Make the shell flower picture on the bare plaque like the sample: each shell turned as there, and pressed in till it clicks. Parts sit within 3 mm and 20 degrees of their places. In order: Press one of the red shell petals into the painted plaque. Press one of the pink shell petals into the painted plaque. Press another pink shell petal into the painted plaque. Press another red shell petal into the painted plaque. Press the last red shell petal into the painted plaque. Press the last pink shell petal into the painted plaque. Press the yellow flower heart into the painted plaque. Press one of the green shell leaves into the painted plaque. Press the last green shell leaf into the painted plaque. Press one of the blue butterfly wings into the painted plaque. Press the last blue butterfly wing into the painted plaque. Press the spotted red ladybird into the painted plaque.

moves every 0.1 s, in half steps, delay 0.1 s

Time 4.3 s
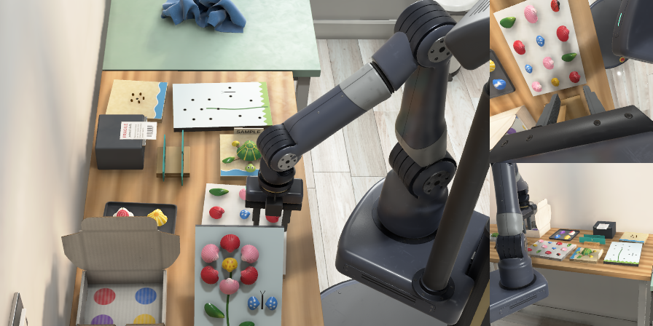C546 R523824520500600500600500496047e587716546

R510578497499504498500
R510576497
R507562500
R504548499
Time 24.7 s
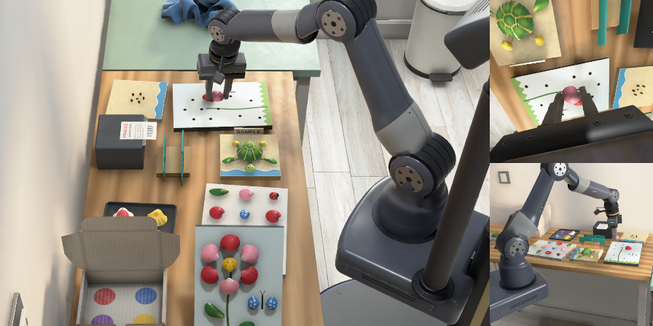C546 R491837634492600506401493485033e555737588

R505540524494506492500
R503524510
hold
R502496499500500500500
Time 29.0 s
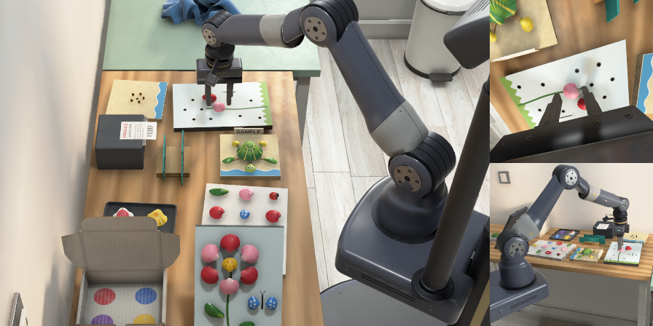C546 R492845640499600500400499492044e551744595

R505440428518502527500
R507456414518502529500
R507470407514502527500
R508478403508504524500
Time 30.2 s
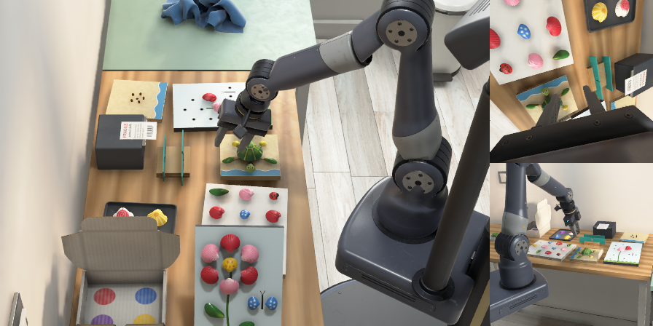C546 R501829580470595509405470499047e580718559

R517504394488504494500
R518508395486504485500
R519518400489502476500
R521528403492502470500
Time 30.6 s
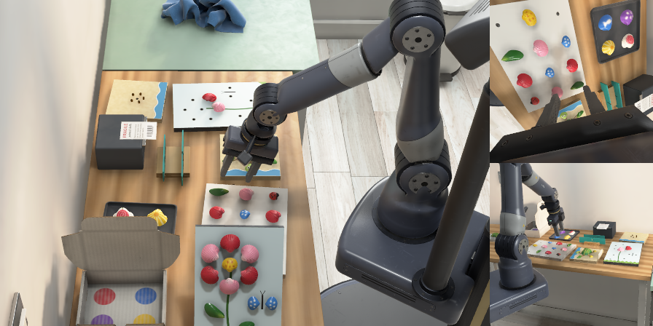C546 R505830557475597502403475504047e583717554

R520536414495502471500
R516544429498502474500
R510546454499502483500
R507540477500500490500
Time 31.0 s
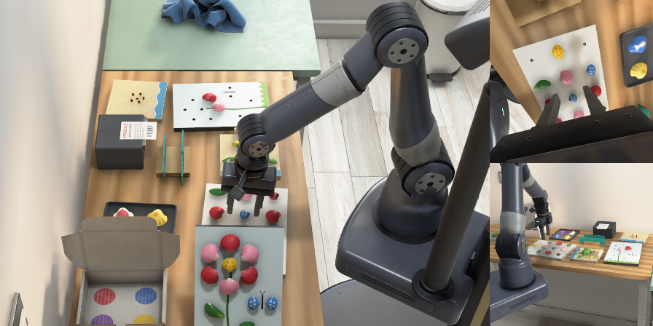C546 R510838538496600500400496506047e572720548

R504524492
hold
hold
hold
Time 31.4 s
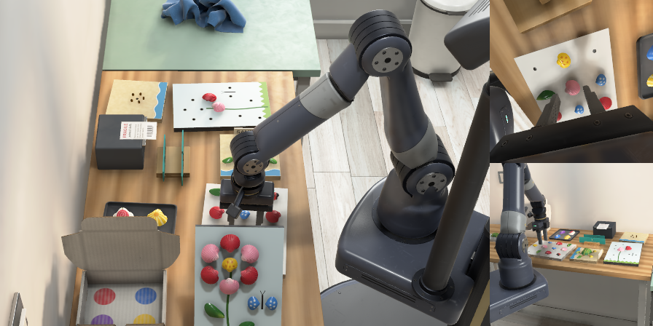C546 R511844535500600500400500506047e566723546

R500498500
R500500500
R500514500
R498528501
R501532502
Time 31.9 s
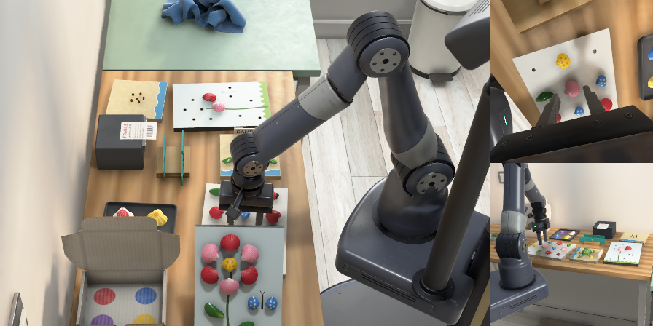C546 R510846535500600500400500506047e565723546

R501530502
R501520502
R501510502
R503504500
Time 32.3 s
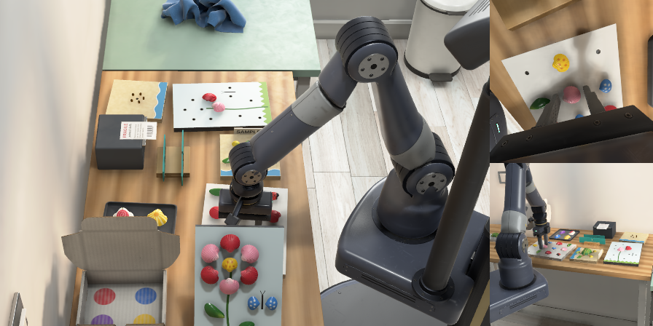C546 R510851535500600500400500506047e560725545

hold
hold
R501498502498500501476
hold
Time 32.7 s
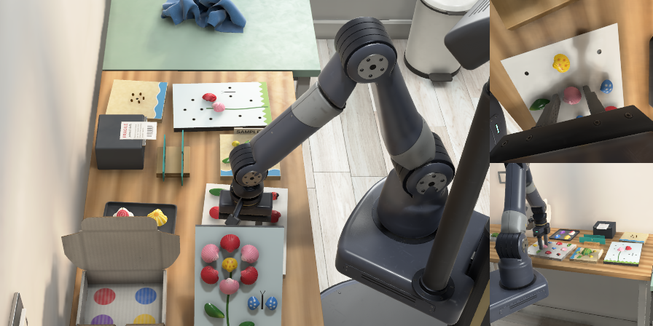C546 R510852535500600500400500506047e560726545

hold
hold
hold
hold
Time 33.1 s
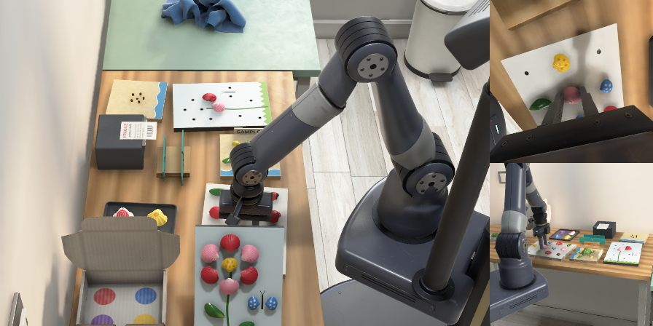C546 R510852535500600500400500506033e560726545

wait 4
R501500502
hold
hold
R502486503
R501468504
R497444510500500503500
R495428519500498507500
R486428544501492517500
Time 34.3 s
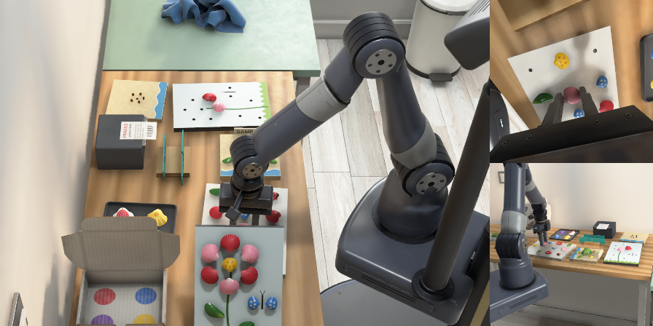C546 R510845536499600499400499506033e565723547

R474442565501484524500
R470460573504480525500
R473472574508476524500
R474482571513474523500
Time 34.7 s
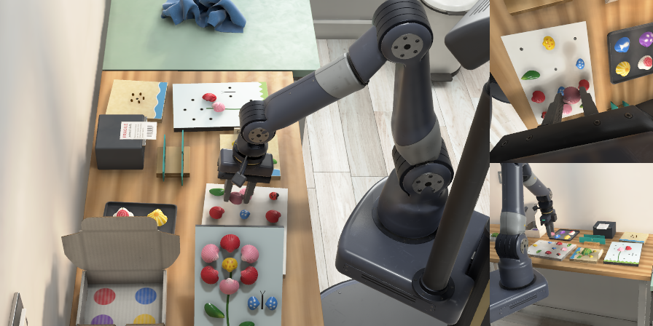C546 R504832548483599499402483495033e577718552

R475486572515474519500
R476490577516472511500
R475494585518470504500
R474496588519470498500
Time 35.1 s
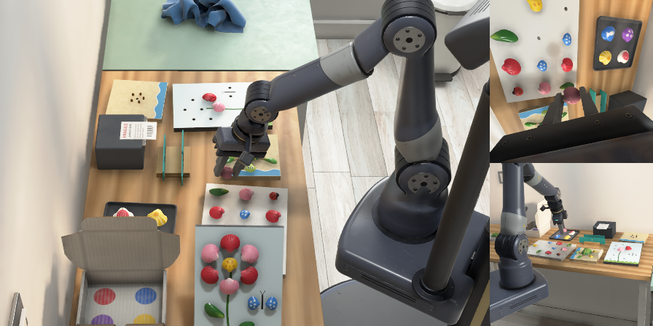C546 R498829564469595503408471473033e579718556

R474498588519470498500
R473498589519468498500
R475500589518468497500
R475500589518470497500
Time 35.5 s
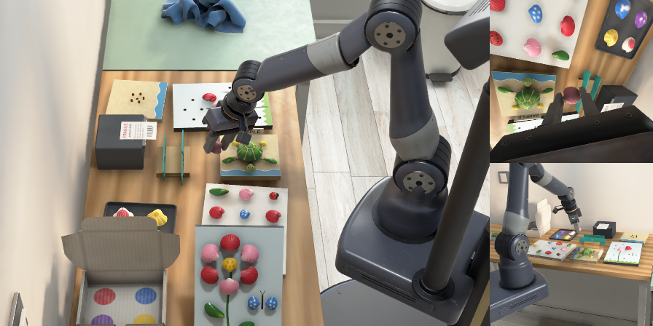C546 R491829583469595508417477449033e573720561

R474500588519470495500
R475502585517468492500
R478506583513470490500
R483510576508472484500
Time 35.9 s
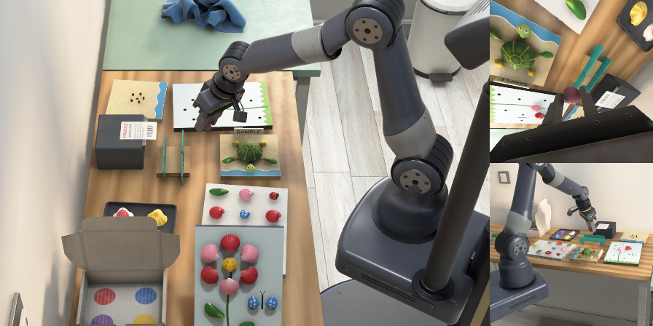C546 R485829602469594513432487428033e566724569

R485512569503474478500
R487518565498476474500
R488526563492478473500
R488536560489484473500
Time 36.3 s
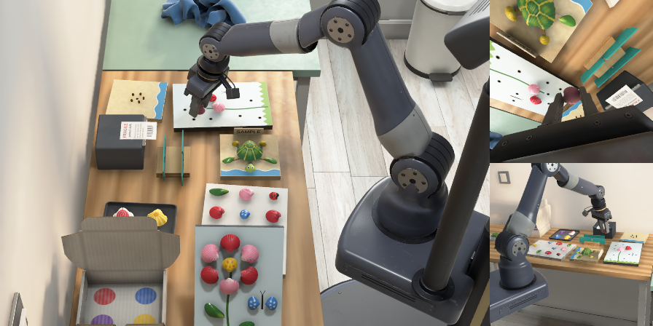C546 R480832617482598509447498415033e555732578

R490544556489488476500
R494546538492492483500
R497538520495496491500
R502522509
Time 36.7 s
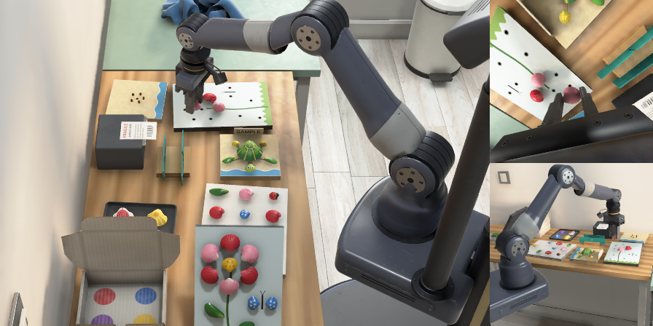C546 R477841629498600501456500410033e544747589

hold
R502498499
hold
hold
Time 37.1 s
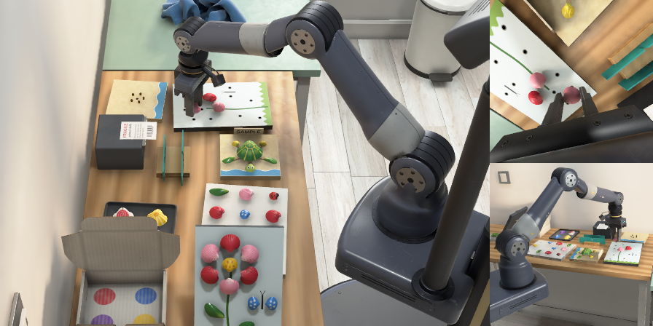C546 R477844630500600500457500410033e542749591

hold
R503512500
R504524499
R504526499
R502518499
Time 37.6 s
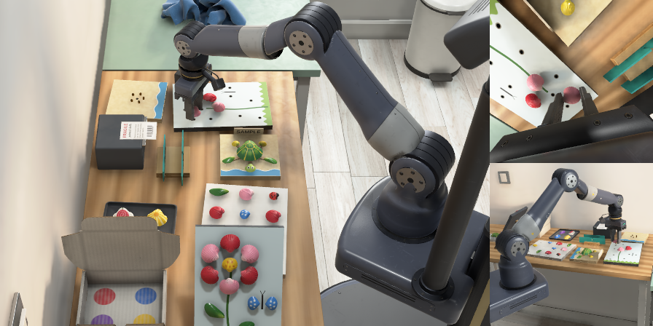C546 R477848630500600500456500410033e542750591

R502514499
R502514499
hold
hold
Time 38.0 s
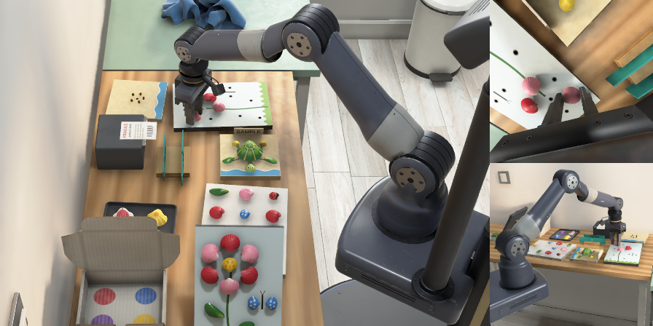C546 R477851630500600500456500410033e541752592

R503512500
R503520500
R501520502
hold
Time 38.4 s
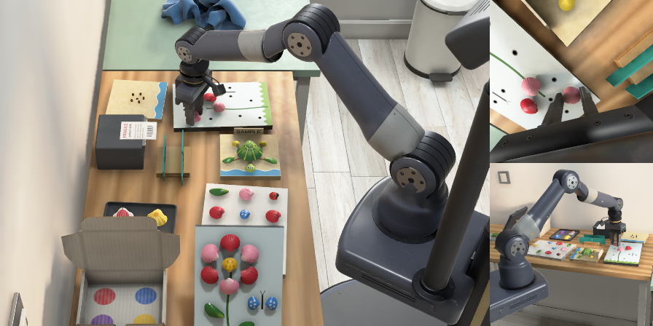C546 R477852629499600500456499410033e541752592

hold
R501508502
R501496502
R501494502
hold
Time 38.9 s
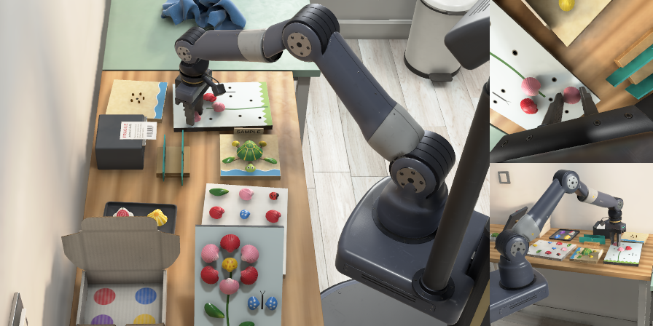C546 R477852629500600499456499410033e541752592

hold
R501494502501498502510
R501494502501498502507
R501494502502500499500
hold
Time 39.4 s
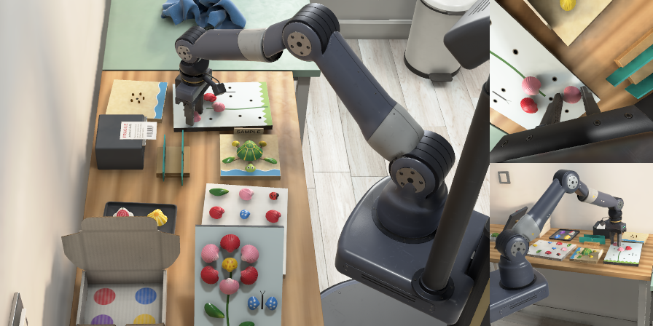C546 R477851630499600499457499410040e541752592

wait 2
R502498499
hold
R503498498
R503498498
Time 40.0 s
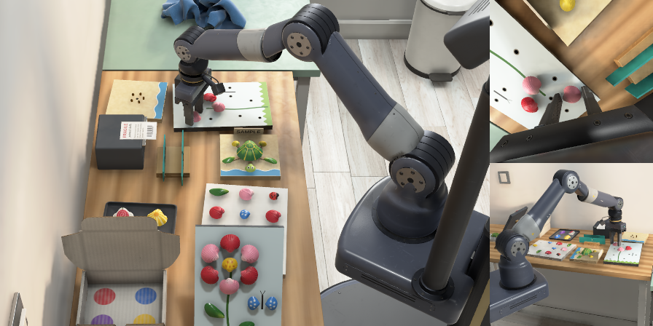C546 R477851630500600500457500410040e541752592

hold
hold
R502470499
R504442495502502503507
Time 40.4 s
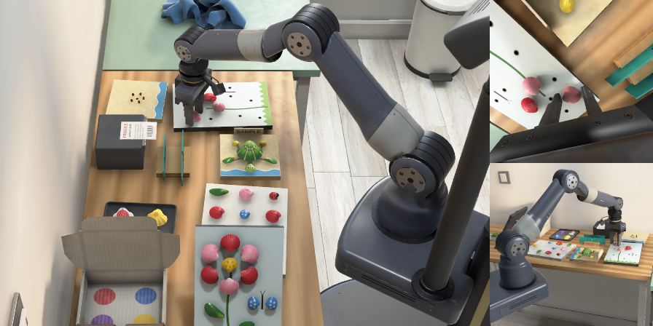C546 R477850629501600500457500410040e541751592

R513430477507506512500
R521434459511510521500
R527444446512516526500
R530462444511520527500
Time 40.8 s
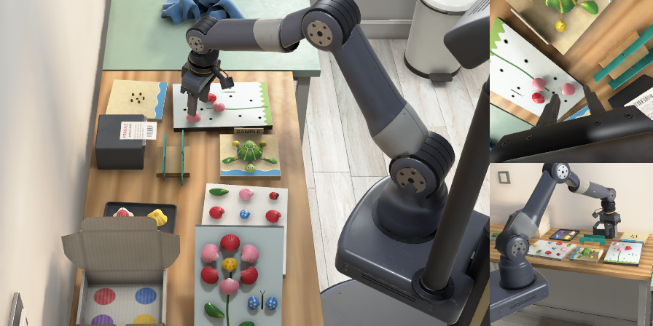C546 R480836623489599506451500413047e549739585

R530474444507524525500
R530480444503526523500
R532484437499528521500
R539488432492530516500
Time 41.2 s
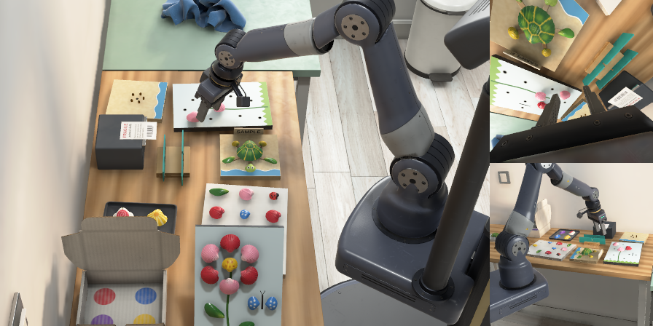C546 R487831611473595514436493423047e563727574

R542492427487530510500
R544494426485532507500
R544496423484532505500
R544496423482532503500
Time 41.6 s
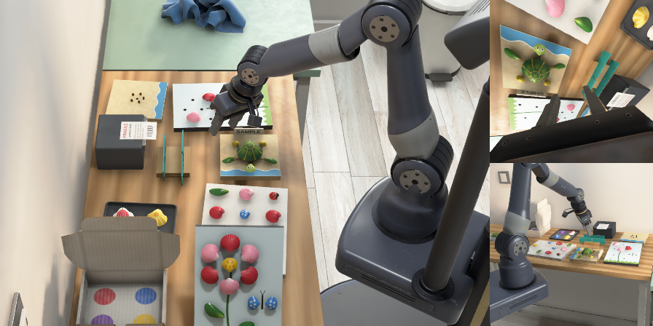C546 R497829595470594513420482442047e574720565

R544498423482532503500
R544498423484532502500
R544500426483532501500
R544502426483532498500
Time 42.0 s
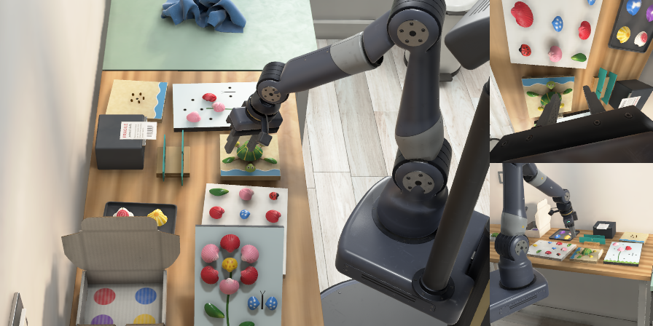C546 R507829579471595509409475466047e584717558

R543506431483530491500
R541510436483528485500
R542516437485526481500
R542522437489524479500
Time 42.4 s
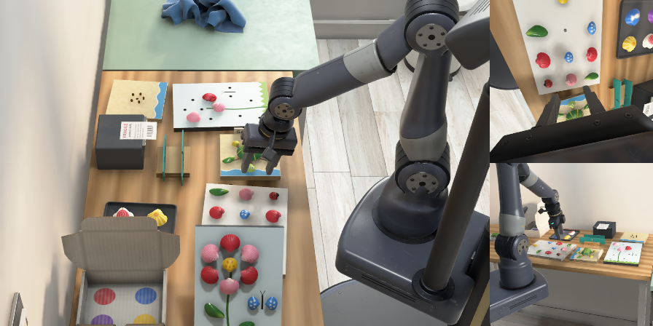C546 R517831564480598503402481490047e590716555

R541534438492522476500
R539544445495516476500
R528546461495510484500
R514542479497506492500
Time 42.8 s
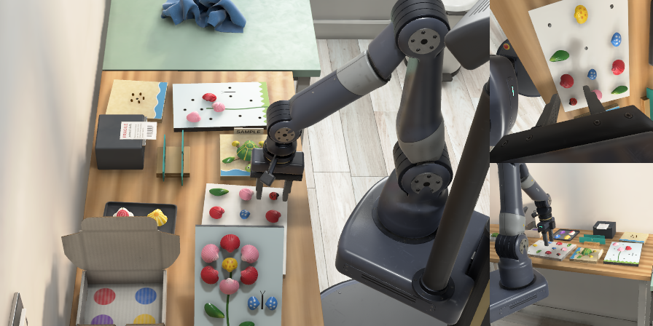C546 R526839551498600501400498505047e584717553

R507526492
hold
hold
hold
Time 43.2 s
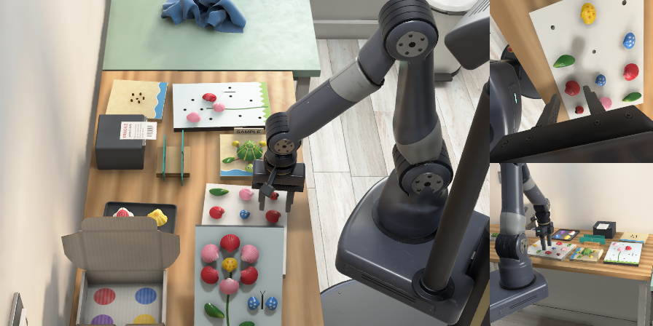C546 R527843550500600500400500507047e579718552

hold
hold
R500500503
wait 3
R500516503
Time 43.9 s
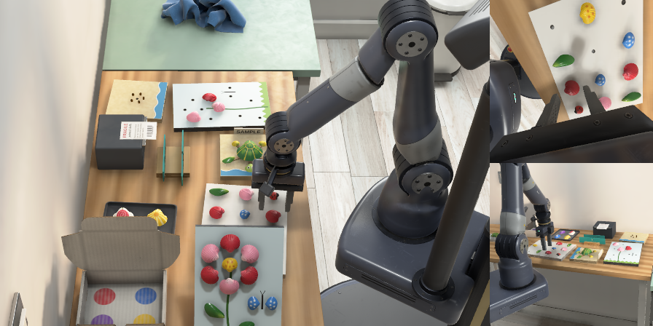C546 R527843550500600500400500507047e579718552

R500532503
R500536500
R500530500500498500500
R500520500
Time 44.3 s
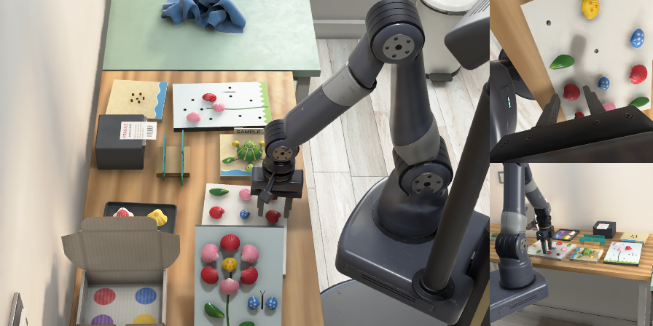C546 R527850550500600500400500506047e573720552

R501510502500500500500
hold
hold
R503498500500500500476
hold
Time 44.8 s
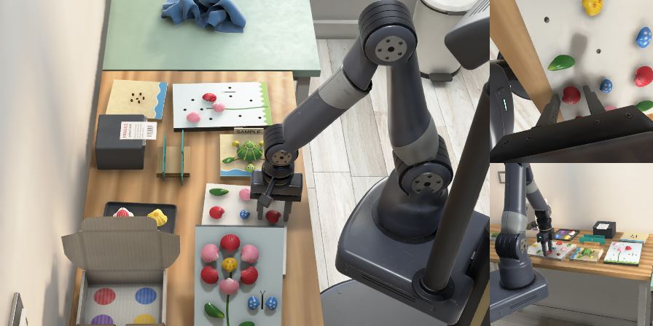C546 R527852550500600500400500506047e570721552

R500500500
hold
hold
hold
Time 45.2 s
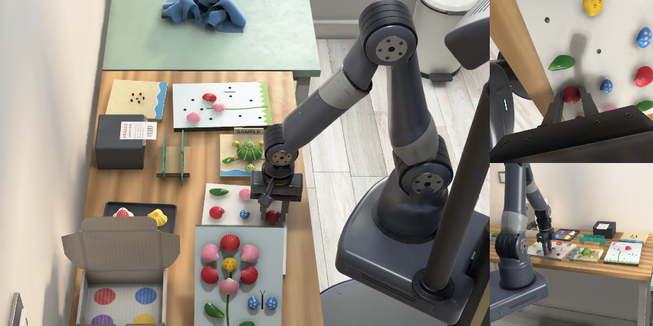C546 R527852550500600500400500506033e570721552

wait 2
R501486502
R500468503
R497442510500498503500
R493426518500494507500
